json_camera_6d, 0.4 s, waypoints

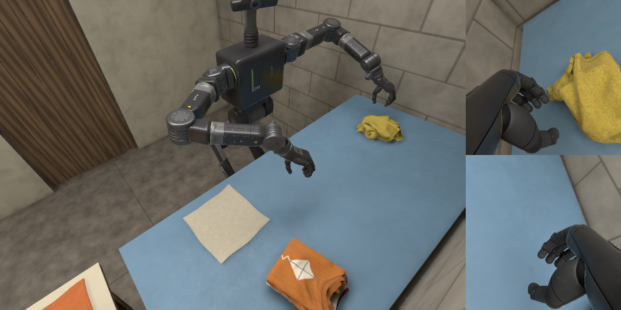R 250 59 979, 9 72 69, 99 -10 -3, 39, tips 15 20 124, 21 74 126, 4 74 125, -13 75 122, -27 76 109. L 777 -276 1326, 9 72 69, -84 -32 45, 40, tips 15 -20 124, 21 -74 125, 4 -74 125, -12 -74 122, -28 -76 109. Base. Camera 1712, -9 -72 -69
{"right": {"position": [0.250, 0.059, 0.979], "rotation": [-0.047, -0.689, 0.723, 0.995, -0.097, -0.028], "gripper": 0.039, "thumb": [0.015, 0.020, 0.124], "index": [0.021, 0.074, 0.126], "middle": [0.004, 0.074, 0.125], "ring": [-0.013, 0.075, 0.122], "little": [-0.027, 0.076, 0.109]}, "left": {"position": [0.777, -0.276, 1.326], "rotation": [-0.541, 0.614, -0.575, -0.836, -0.319, 0.446], "gripper": 0.040, "thumb": [0.015, -0.020, 0.124], "index": [0.021, -0.074, 0.125], "middle": [0.004, -0.074, 0.125], "ring": [-0.012, -0.074, 0.122], "little": [-0.028, -0.076, 0.109]}, "base": [0.000, 0.000, 0.000]}

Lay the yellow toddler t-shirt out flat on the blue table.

{"right": {"position": [0.251, 0.060, 0.978], "rotation": [-0.047, -0.689, 0.723, 0.995, -0.097, -0.028], "gripper": 0.039, "thumb": [0.015, 0.019, 0.124], "index": [0.021, 0.075, 0.126], "middle": [0.004, 0.074, 0.125], "ring": [-0.013, 0.075, 0.122], "little": [-0.027, 0.076, 0.109]}, "left": {"position": [0.825, -0.259, 1.317], "rotation": [-0.069, 0.695, -0.716, -0.993, 0.024, 0.118], "gripper": 0.040, "thumb": [0.015, -0.019, 0.124], "index": [0.021, -0.074, 0.126], "middle": [0.005, -0.075, 0.125], "ring": [-0.013, -0.075, 0.122], "little": [-0.028, -0.076, 0.109]}, "base": [0.000, 0.000, 0.000]}
